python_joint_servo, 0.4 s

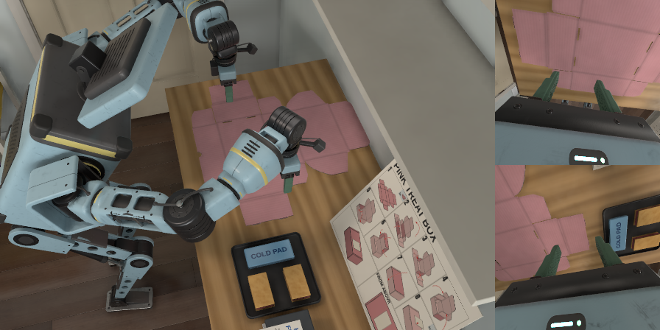R joints 142 32 -91 71 -79 104 -146, 615 -240 164, -1 -2 -100, 9 -100 2, 66. L joints 144 30 -88 98 -72 99 -109, 505 117 159, 0 0 -100, 2 -100 0, 67. Torso joints 277. Base. Camera 446 -1000 1271, 6 59 -80, 99 -13 -3
right.servo_j([2.486, 0.563, -1.594, 1.239, -1.381, 1.808, -2.541])
right.gripper.move(0.066)
left.servo_j([2.510, 0.517, -1.538, 1.704, -1.259, 1.722, -1.903])
left.gripper.move(0.067)
torso.move(0.277)
base.move(0.000, 0.000, 0.000)

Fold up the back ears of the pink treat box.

right.servo_j([2.427, 0.412, -1.607, 1.056, -1.421, 1.754, -2.583])
right.gripper.move(0.000)
left.servo_j([2.478, 0.565, -1.580, 1.505, -1.336, 1.732, -2.121])
left.gripper.move(0.000)
